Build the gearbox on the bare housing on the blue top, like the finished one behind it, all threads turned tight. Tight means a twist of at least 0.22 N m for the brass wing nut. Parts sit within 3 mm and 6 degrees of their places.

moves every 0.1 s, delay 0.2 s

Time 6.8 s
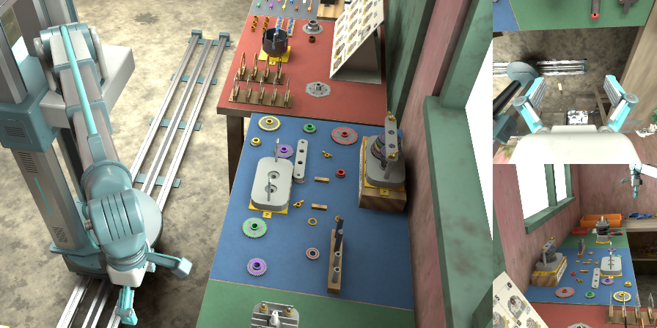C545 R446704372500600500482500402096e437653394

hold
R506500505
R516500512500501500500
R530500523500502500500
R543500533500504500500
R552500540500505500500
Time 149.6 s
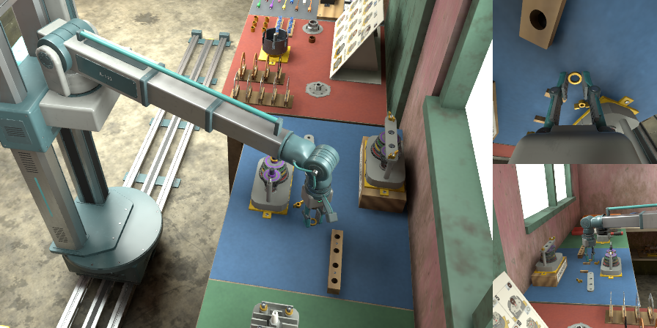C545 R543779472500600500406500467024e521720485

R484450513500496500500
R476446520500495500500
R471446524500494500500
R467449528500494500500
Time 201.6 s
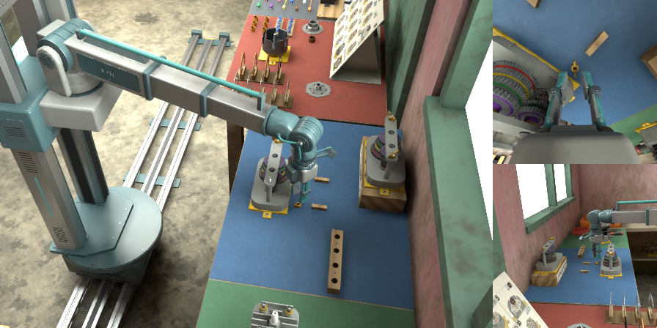C545 R534768487500600500551500414026e512710499

R501522500
R500518501499499500500
R500514501
R500508500
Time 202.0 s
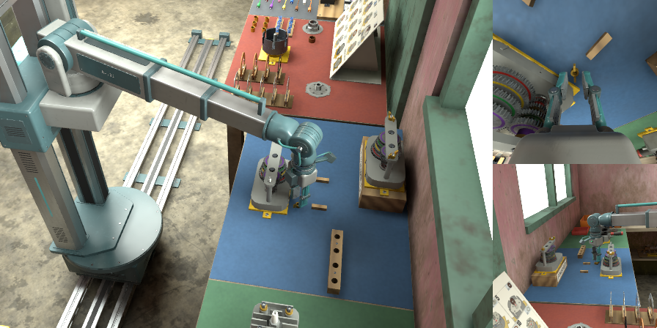C545 R534774487500600500551500414026e512715499

R500505500500500500480
hold
hold
hold
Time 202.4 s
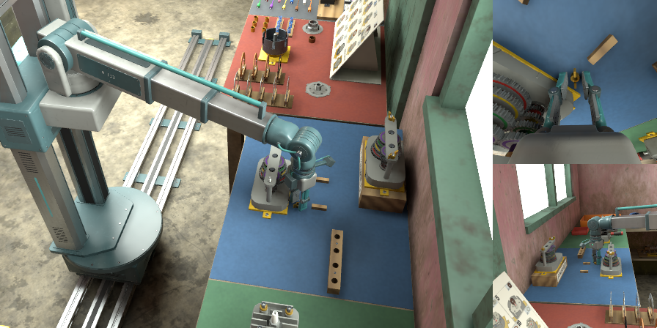C545 R534778488500600499552500415025e512718500

hold
hold
hold
R500490500500496500500
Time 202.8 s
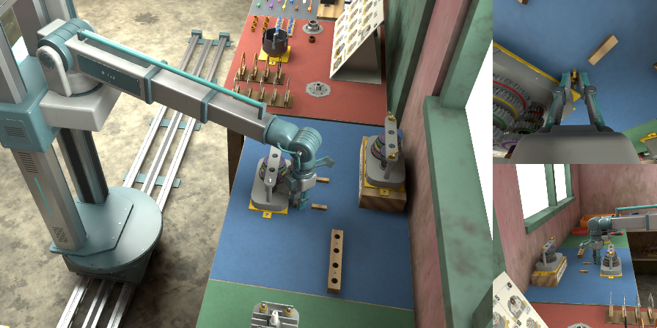C545 R534778488500600500552500415015e512719500

R499478500500489500500
R497461499500474500500
R495449499500459500500
R491444499500447500500
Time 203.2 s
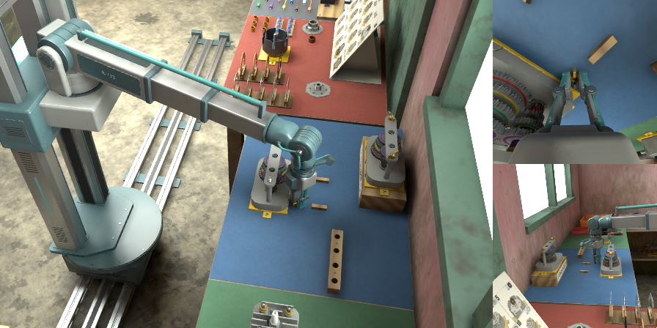C545 R534775488500600500555500417015e512716500

R487445499500440500500
R482448499500437500500
R477452498500436500500
R471455498500436500500
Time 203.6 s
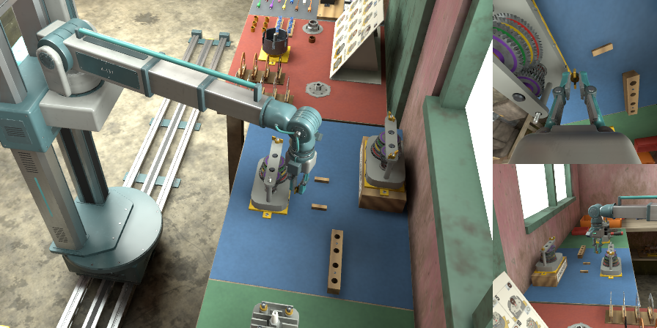C545 R531758487500600500590500456015e509701500

R467459497500437500500
R464468497500445501500
R466479497500454501500
R473495498500466501500
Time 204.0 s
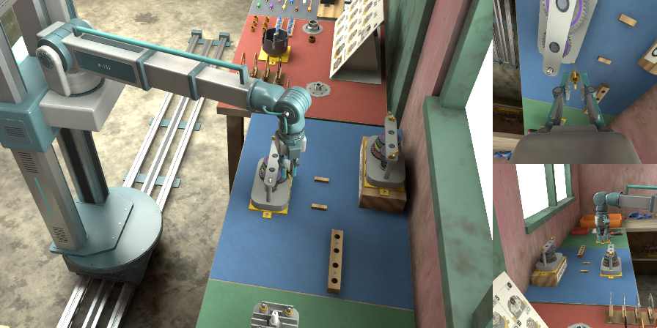C545 R523743487501600500597499526015e501688499

R482508498500476500500
R490513499500485500500
R496512500500491500500
hold
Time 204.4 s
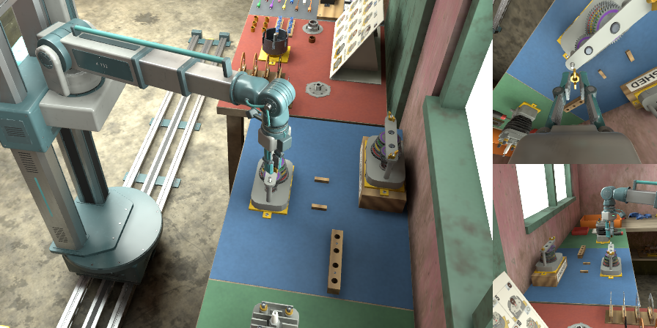C545 R513739486500600500576500565015e492685499

R500503500
hold
hold
hold
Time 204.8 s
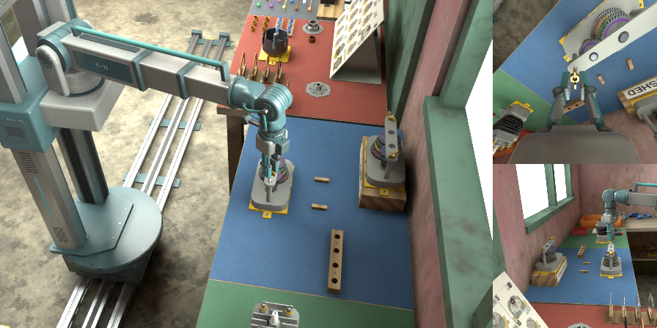C545 R512742486500600500570500571015e491687499

R500504500
R500508500
R500511500
R500511500
R500511500
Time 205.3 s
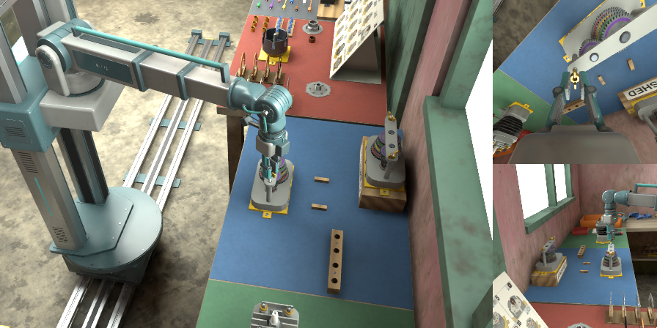C545 R512743486500600500570500571015e491688499

R500510501
R500508500
R500505500
R500503500
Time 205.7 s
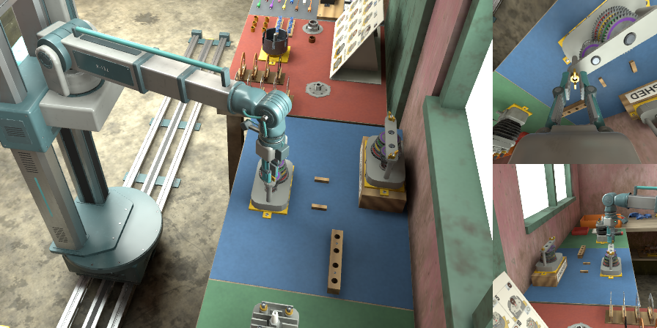C545 R512747486500600500570500571015e491692499

hold
hold
R500502500500525500500
R500502500500550500500
R500502500500570500500
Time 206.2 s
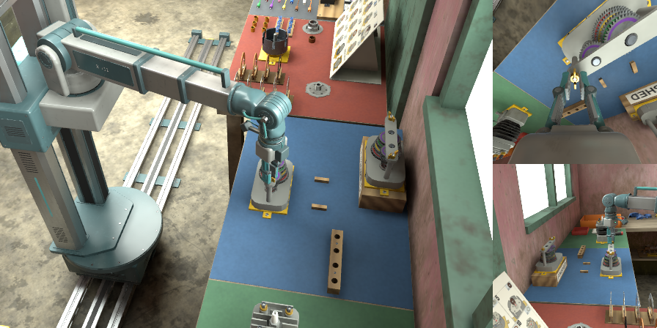C545 R512748486500600500570500571015e491692499

R501502500500577500500
R501502500500579500500
R500502500500579500500
R500502499500580500500
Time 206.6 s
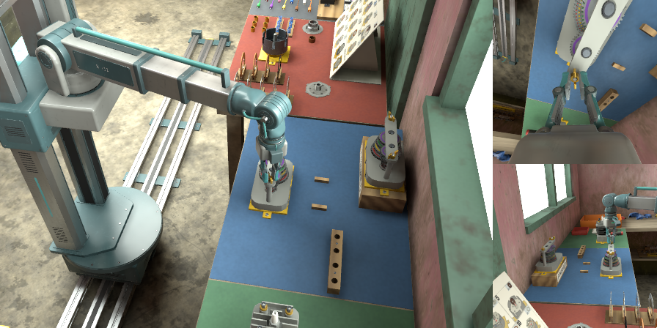C545 R512748486500600500599500515015e491693499

R500502499500580500500
R500502499500580500500
R500502499500580500500
R500502499500580500500
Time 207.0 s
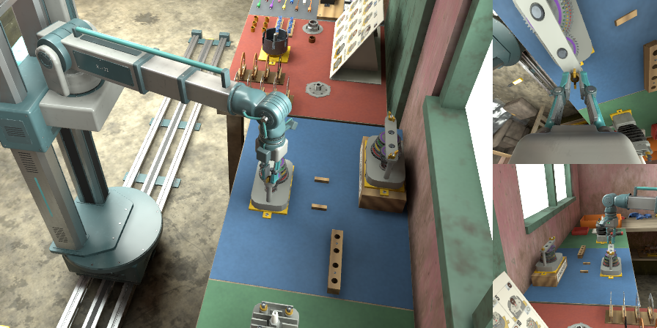C545 R512748486500600500574500433015e491693499

R500502499500580500500
R500502499500580500500
R500501499500580500500
R499501500500580500500
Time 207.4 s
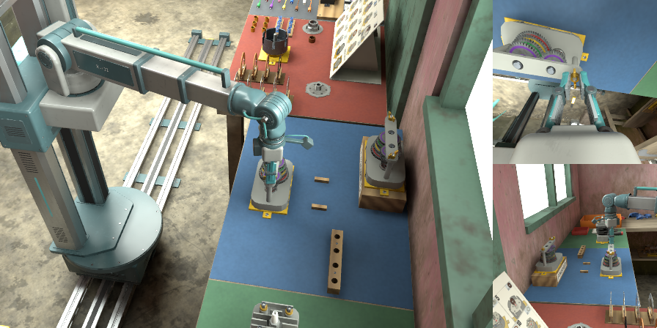C545 R512748486500600500494500400015e491693499

R499501500500580500500
R499501500500580500500
R499501500500580500500
R499501500500580500500
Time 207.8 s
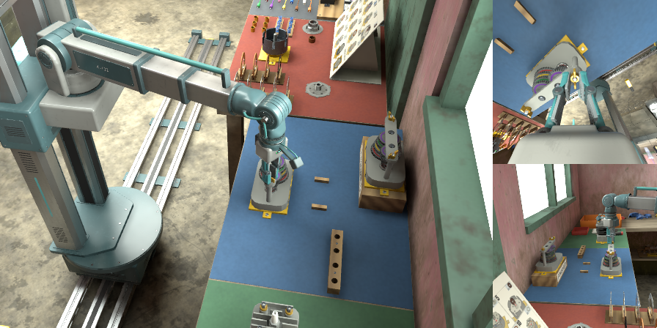C545 R512748486500600500418500443015e491693499

R499501500500580500500
R500501500500580500500
R500501500500579500500
R500501500500579500500
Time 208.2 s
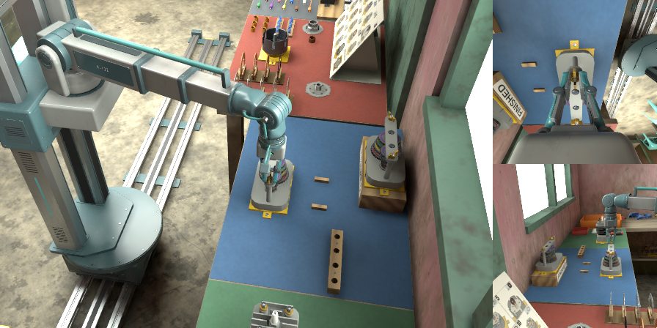C545 R512748486500600500404500529015e491693499

R500501500500579500500
R500500500500579500500
R500500500500575500500
R500500500500555500500
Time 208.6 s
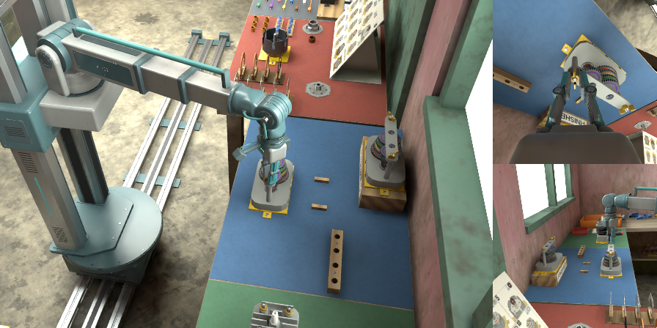C545 R512748486500600500463500593015e491693499

R500500500500531500527
hold
hold
hold
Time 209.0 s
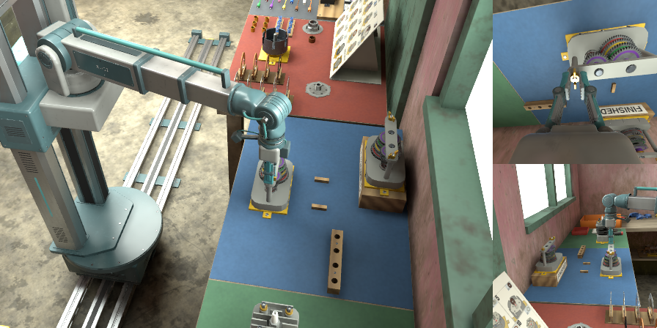C545 R512748486500600500530500595015e491693499

hold
hold
hold
hold
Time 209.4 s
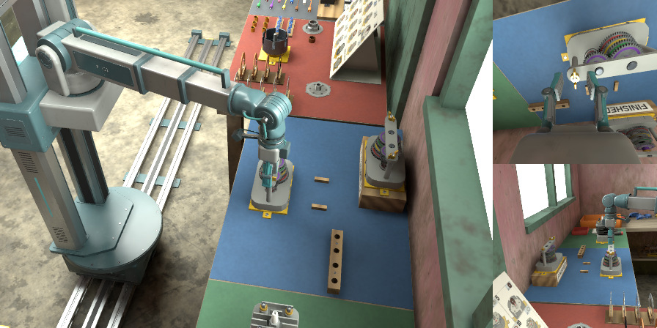C545 R512748486500600500533500594042e491693499

R500500500500475500500
R500500500500450500500
R500500500500431500500
R500500500500424500500
R500500500500422500500
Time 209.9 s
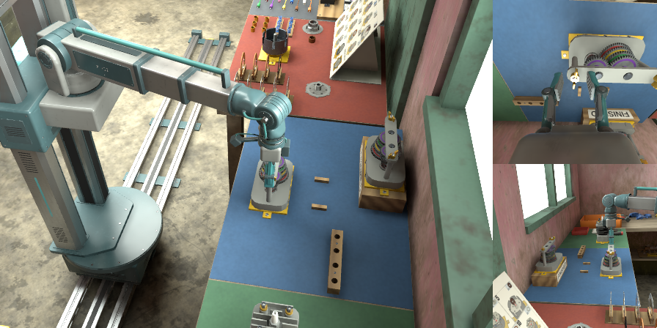C545 R512748486500600500502500600042e491693499

R500500500500421500500
R500500500500421500500
R500500500500421500500
R500500500500420500500
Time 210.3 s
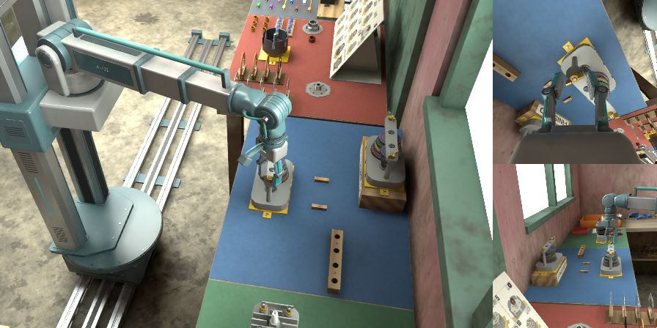C545 R512748486500600500424500565042e491693499

R500500500500420500500
R500500500500421500500
R500500500500421500500
R500500500500421500500
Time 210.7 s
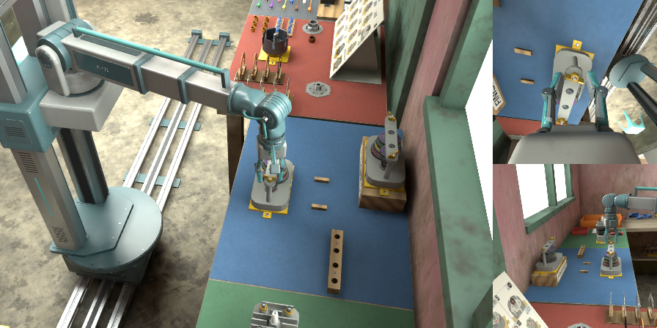C545 R512748486500600500402500481042e491693500

R500500500500421500500
R500500500500421500500
R500500500500421500500
R500500500500420500500
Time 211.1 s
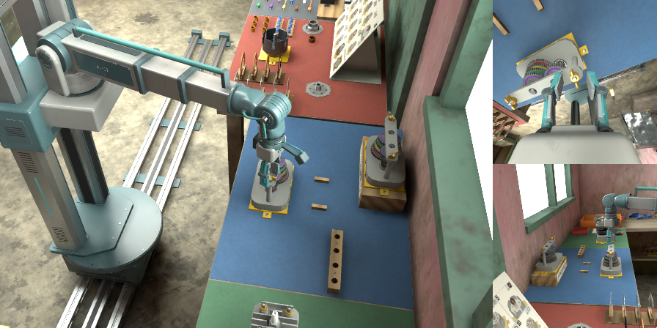C545 R512748486500600500454500411042e491693500

R500500500500420500500
R500500500500421500500
R500500500500421500500
R500500500500421500500
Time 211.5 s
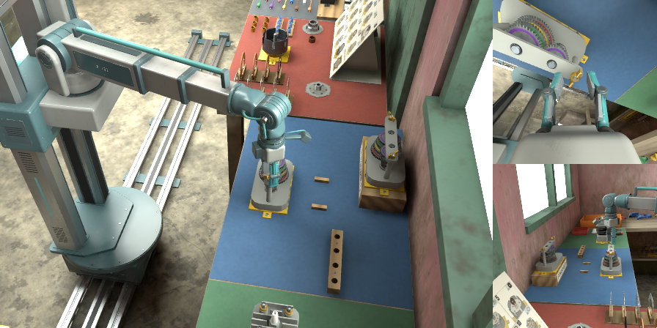C545 R512748486500600500541500409042e491693499

R500500500500421500500
R500501500500421500500
R500501500500421500500
R500500500500421500500
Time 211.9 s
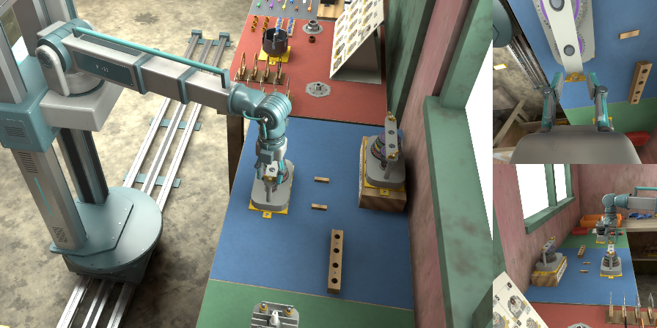C545 R512748486500600500597500475042e491693499

R500500500500425500465
R500500500500445499500
hold
R500500500500488500500
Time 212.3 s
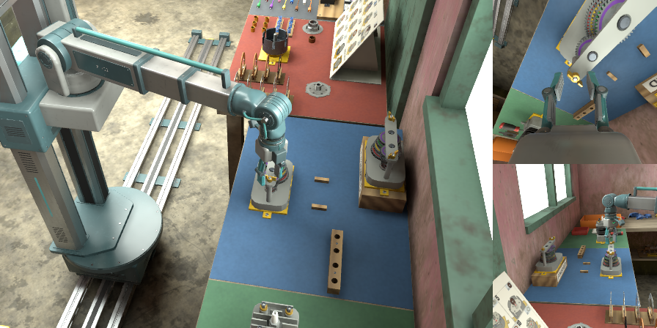C545 R512748486500600500582500558038e491693499

hold
hold
hold
hold
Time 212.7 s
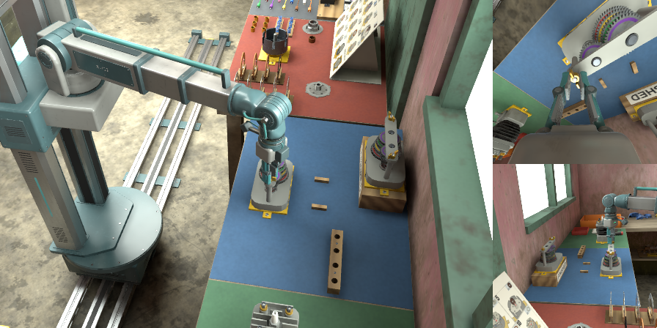C545 R512748486500600500570500571015e491693499

hold
R500500500500525500500
R500500500500550500500
R500500500500570500500
R500500500500577500500
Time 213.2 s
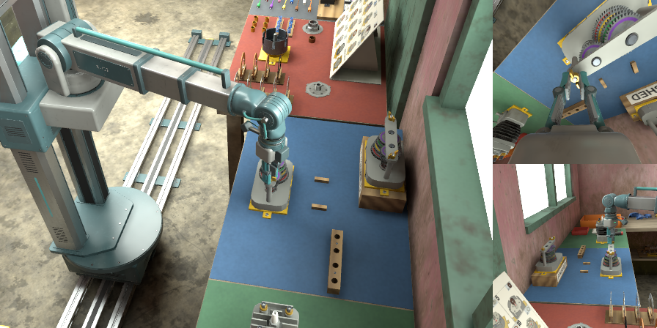C545 R512748486500600500574500568015e491693499

R500500500500579500500
R500500500500579500500
R500500500500579500500
R500500500500579500500
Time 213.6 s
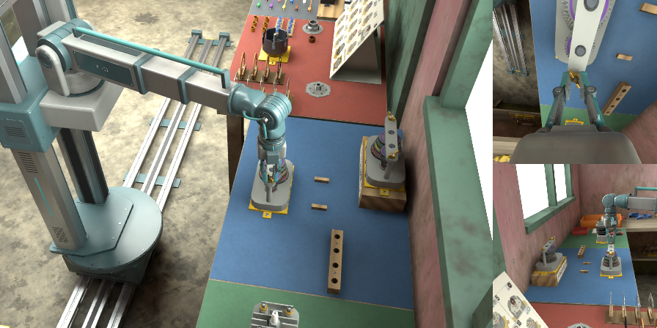C545 R512748486500600500600500492015e491693499

R500500500500579500500
R500500500500579500500
R500500500500579500500
R500500500500580500500
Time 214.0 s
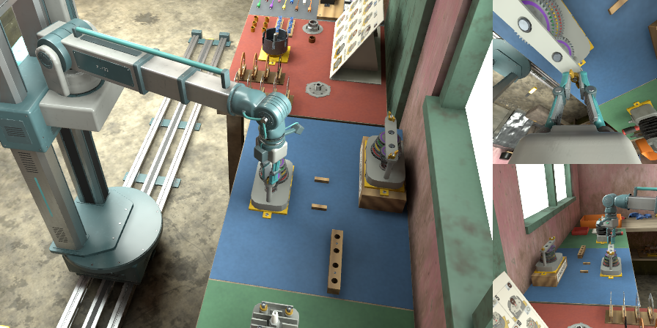C545 R512748486500600500557500418015e491693500

R500500500500580500500
R500500500500580500500
R500500500500579500500
R500500500501579500500
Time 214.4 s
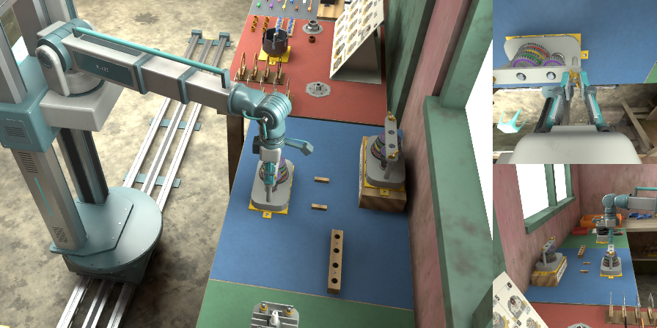C545 R512748486500600500471500404015e491693500

R500500500501579500500
R500500500500579500500
R500500500500579500500
R500500500500580500500
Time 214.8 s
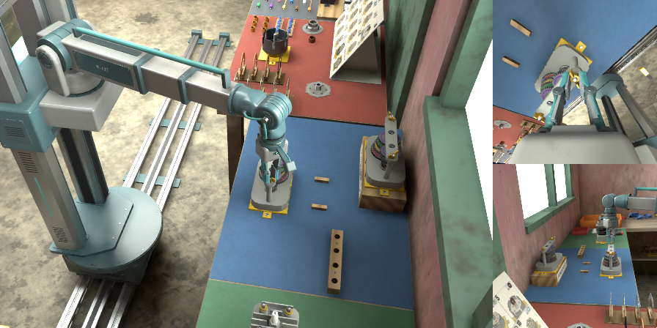C545 R512748486500600500407500463015e491693499

R500500500500580500500
R500500500500580500500
R500500500500579500500
R500500500500579500500
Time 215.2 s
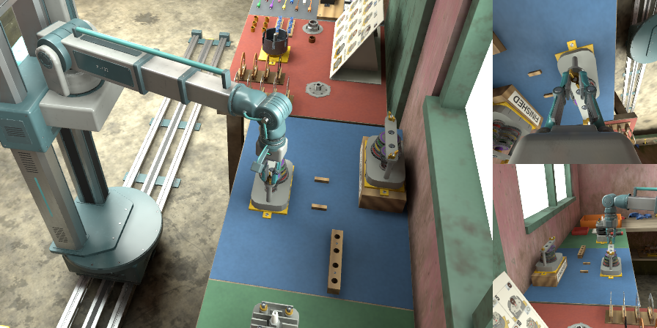C545 R512748486500600500413500550015e491693499

R500500500500579500500
R500500500500575500500
R500500500500555500500
R500500500500531500527
